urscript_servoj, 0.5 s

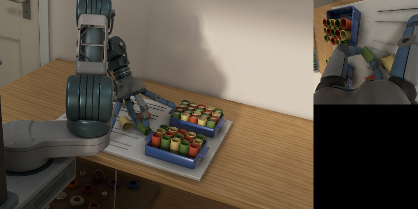R joints 55 -82 45 95 51 58 -63, 490 -152 47, -20 -57 -80, 58 59 -56, 31, tips 0 -25 157, 124 0 138, 0 25 157, -124 0 138. Torso joints 540. Base. Camera -736 -620 764, 85 29 -44, 37 -93 9
servoj([0.9622, -1.4359, 0.7840, 1.6624, 0.8917, 1.0077, -1.1038])
rq_move(205)
set_thumb([0.000, -0.025, 0.157])
set_index([0.124, 0.000, 0.138])
set_middle([0.000, 0.025, 0.157])
set_ring([-0.124, 0.000, 0.138])
set_torso([0.540])
set_base([0.000, 0.000, 0.0000])

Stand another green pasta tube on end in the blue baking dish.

servoj([0.9692, -1.4390, 0.7704, 1.6717, 0.8931, 1.0068, -1.1105])
rq_move(232)
set_thumb([0.000, -0.015, 0.157])
set_index([0.123, 0.000, 0.139])
set_middle([0.000, 0.018, 0.157])
set_base([0.000, 0.000, 0.0002])
